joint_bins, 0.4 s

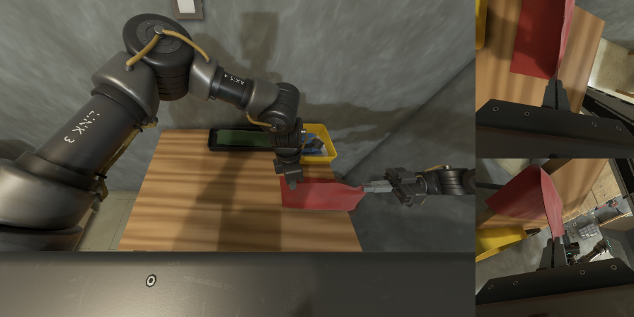R joints 89 88 -125 98 -28 64 -136, 349 -422 112, 6 94 -32, -96 15 24, 2. L joints 102 -16 -110 92 -45 18 114, 356 -180 119, -24 -29 -93, -97 2 25, 2. Torso joints 718. Base. Head 0 55. Camera 122 -1 603, 57 0 -82, 0 -100 0

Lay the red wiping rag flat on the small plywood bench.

89 98 136 92 183 150 168 0 114 126 110 92 139 153 105 0 128 128 128 128 128 128
